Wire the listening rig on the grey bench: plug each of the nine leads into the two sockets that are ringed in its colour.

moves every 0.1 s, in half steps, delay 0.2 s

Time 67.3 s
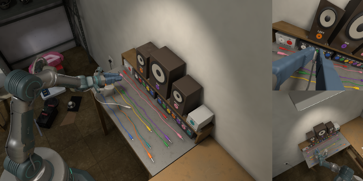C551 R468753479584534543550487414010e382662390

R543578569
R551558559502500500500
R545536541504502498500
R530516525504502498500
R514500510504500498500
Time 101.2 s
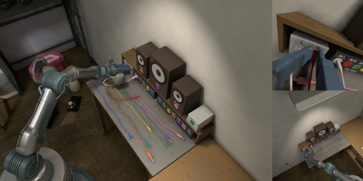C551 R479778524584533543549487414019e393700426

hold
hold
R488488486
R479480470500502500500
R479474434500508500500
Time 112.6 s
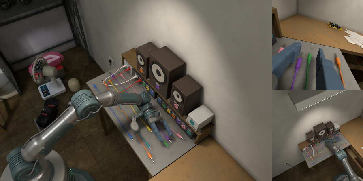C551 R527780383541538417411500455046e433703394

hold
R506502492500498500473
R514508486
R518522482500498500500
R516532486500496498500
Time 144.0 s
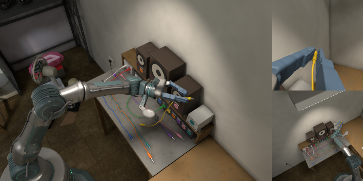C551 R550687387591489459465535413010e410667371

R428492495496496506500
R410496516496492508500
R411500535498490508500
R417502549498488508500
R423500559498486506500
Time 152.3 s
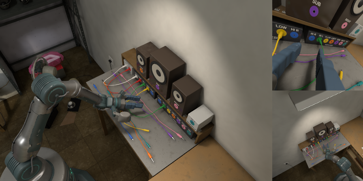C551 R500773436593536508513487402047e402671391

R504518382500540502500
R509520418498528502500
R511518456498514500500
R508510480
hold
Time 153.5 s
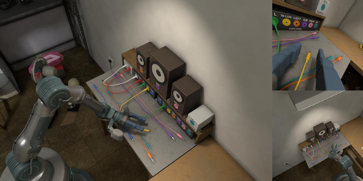C551 R501779402589537472476486404047e407673388

hold
R510502498500500500472
R522510500500502500500
R524522502
R518532502502502500500
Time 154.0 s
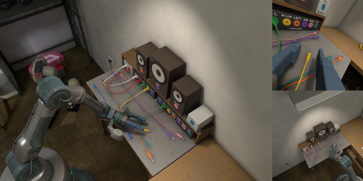C551 R502779403589537472476486404047e408673389

R510532500
R504528498
R500518500
R500512504
hold
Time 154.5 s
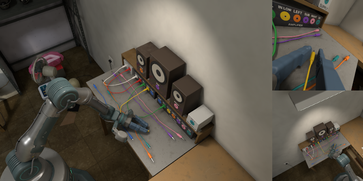C551 R506788403588537471474486404019e414680392

R498506500498500502483
R498506500
hold
hold
hold
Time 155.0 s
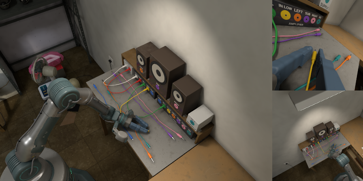C551 R507789404588537471474487404011e414681393

hold
R498490496
R498474498500498502500
R506446506498490500500
R514430514496478500500
R526440524492464500500
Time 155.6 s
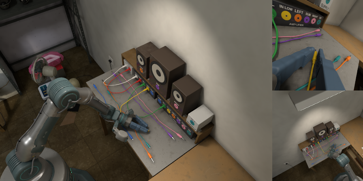C551 R507787404588537471475486404010e413680392

R533462533488452498500
R537482537488448496500
R537492541488446494500
R537500543488446494500
R539506543490448494500
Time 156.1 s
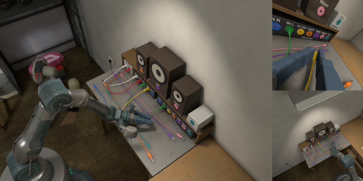C551 R514775412594535500508477403010e411672382

R545512543492454494500
R547512543494464494500
R539512533498478496500
R528506522
R514502510
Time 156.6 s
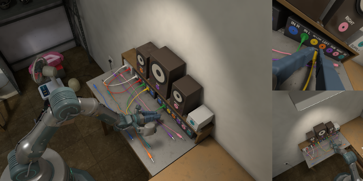C551 R525776422589532534544467416010e421677376

R502500504500500500500
hold
R498496498
hold
hold
R506496502
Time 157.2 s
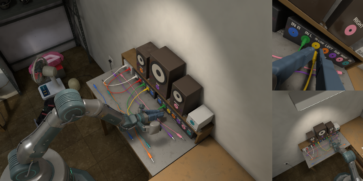C551 R530778426587531539549466419010e424680377

R512494506
R516496510
R516500510
R514502510
R512504508
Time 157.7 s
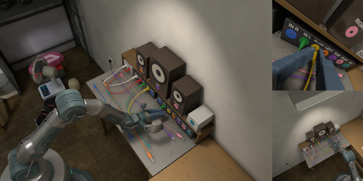C551 R533778428587531539549466419010e425681377

R510502506
R508500504
R506498502
R506496502
R504494502
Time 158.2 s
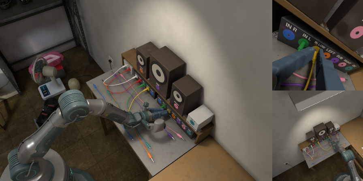C551 R536779430587531539549466419010e427684379

hold
hold
hold
R508496504
R514494508
R516494508
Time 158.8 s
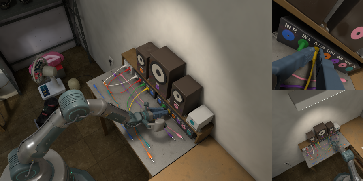C551 R537779431586532539549466419010e427684379

R514494508
R516494510
R516494510
R514494508
hold
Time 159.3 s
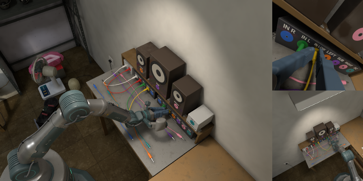C551 R538779432586533539549466420010e428685379

hold
R514494508
R516494510
hold
R516492510
R508490504
R500488500502500496510
R498488498502500496509
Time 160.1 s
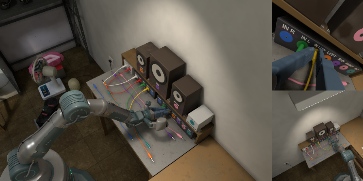C551 R539779432586533539549467420010e428686379

hold
hold
hold
hold
hold
R486492494
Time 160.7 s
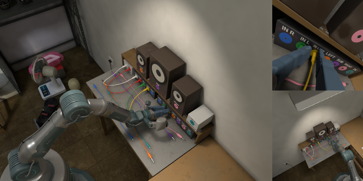C551 R539778432586531539549466419019e428685379

R472486488500502502500
R448480475506512504500
R427478467514524504528
R415482461516538502500
R413488457518548502500
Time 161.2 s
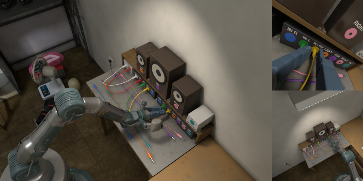C551 R531776428588532535544470416019e423680378

R415492455516554500500
R417494453510556496500
R419498453506556496500
R421498455506558496500
R425498457504558498500
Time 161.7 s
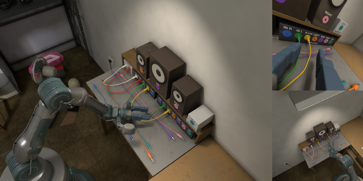C551 R508773417596528497502483401047e409673386

R427500459504558500500
R433502459504560500500
R437506461504560502500
R441508463506558506500
R445508465508556506500
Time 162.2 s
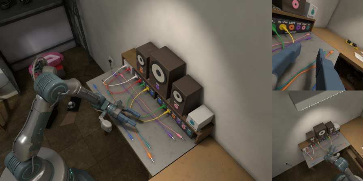C551 R489774406582529450451488414047e402675397

R455510469508552508500
R466514473506544508500
R480516478504528506500
R490514482500514504500
R494506486
